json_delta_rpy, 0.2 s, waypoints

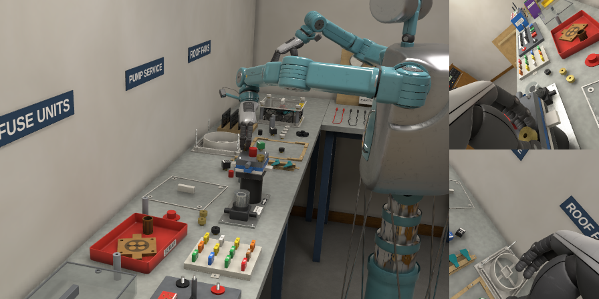R 474 -339 345, 0 0 -100, 97 26 0, 36, tips 14 21 124, 24 72 125, 6 73 125. L 521 120 180, 0 0 -100, 33 -94 0, 19, tips 15 -30 124, 24 -62 125, 8 -66 125. Base. Camera 190 1695 699, 23 -92 -32, -97 -26 4

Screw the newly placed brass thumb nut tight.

{"right": {"position": {"x": -1.1, "y": -0.1, "z": 0.4}, "thumb": {"thumb_x": 0.1, "thumb_y": -0.2, "thumb_z": 0.0}, "index": {"index_x": 0.0, "index_y": 0.1, "index_z": 0.0}, "middle": {"middle_x": 0.0, "middle_y": 0.1, "middle_z": 0.0}}, "left": {"position": {"x": -3.1, "y": -0.4, "z": -1.0}, "rotation": {"roll": -0.1, "pitch": 0.1, "yaw": -0.1}, "grip": 0.03, "thumb": {"thumb_x": 0.1, "thumb_y": -5.3, "thumb_z": -2.0}, "index": {"index_x": -1.0, "index_y": 3.2, "index_z": -1.0}, "middle": {"middle_x": -2.0, "middle_y": 3.8, "middle_z": -1.0}}, "base": {"forward": -0.1, "left": -0.1, "turn_left": 0.0}}
